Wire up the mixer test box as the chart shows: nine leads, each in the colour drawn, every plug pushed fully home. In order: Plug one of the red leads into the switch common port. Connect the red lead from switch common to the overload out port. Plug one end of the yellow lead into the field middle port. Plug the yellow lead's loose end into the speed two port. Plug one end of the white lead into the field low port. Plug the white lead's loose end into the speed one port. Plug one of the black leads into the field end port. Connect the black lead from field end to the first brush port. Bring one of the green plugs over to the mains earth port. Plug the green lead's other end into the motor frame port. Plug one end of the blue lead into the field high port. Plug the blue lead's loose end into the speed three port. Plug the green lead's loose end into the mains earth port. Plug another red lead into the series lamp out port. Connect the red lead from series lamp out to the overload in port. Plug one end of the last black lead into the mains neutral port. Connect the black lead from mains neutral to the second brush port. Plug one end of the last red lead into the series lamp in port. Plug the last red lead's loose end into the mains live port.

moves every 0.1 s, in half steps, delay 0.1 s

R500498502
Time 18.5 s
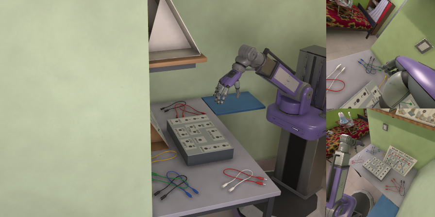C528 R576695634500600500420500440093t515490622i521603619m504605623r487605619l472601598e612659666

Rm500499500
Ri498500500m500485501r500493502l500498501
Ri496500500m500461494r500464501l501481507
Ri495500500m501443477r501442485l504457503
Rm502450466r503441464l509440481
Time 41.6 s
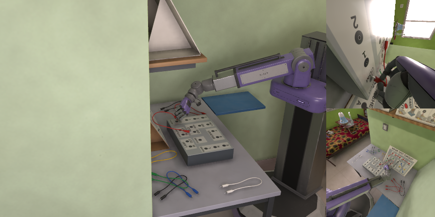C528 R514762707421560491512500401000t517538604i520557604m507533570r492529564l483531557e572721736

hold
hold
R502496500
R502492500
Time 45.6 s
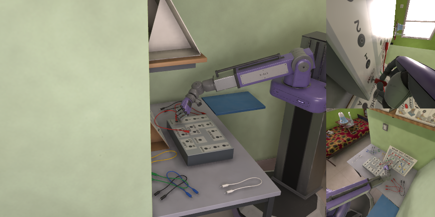C528 R515763707421560491512500401000t518538604i519557604m507532570r492529564l483531556e573721737

R502508498
R500510498
R500512498
R500514498
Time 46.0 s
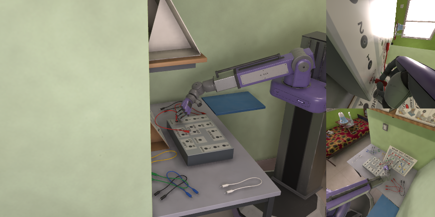C528 R515764707421560491512500401000t518538604i519557604m507532570r492529564l483531556e573722737

hold
hold
hold
hold
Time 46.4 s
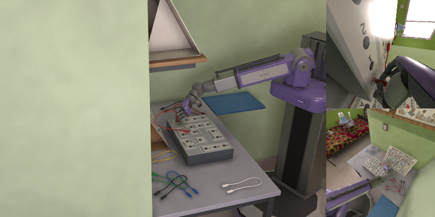C528 R515765707421560491512500401000t519538604i519557604m507532570r492529564l483531556e573723737

R498508500
R498510500
R498510500
hold
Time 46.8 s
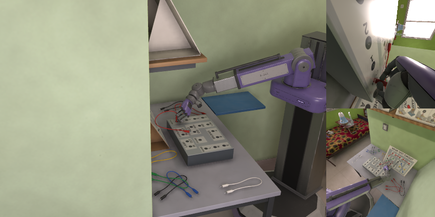C528 R515765707421560491512500401000t519538604i519557604m507532570r492529564l483531556e573723737

hold
R498504500t502510493i502492496r500500499
R498502500t501500500i500499500r500500499l500500499
Rt500499500i500501500r499500500l499500500
R502500500t500499500r499500500l500500501
R514486501t500499500i500501500r500500501l501500501
R530470503t500498500i500501500r501500500l501500500
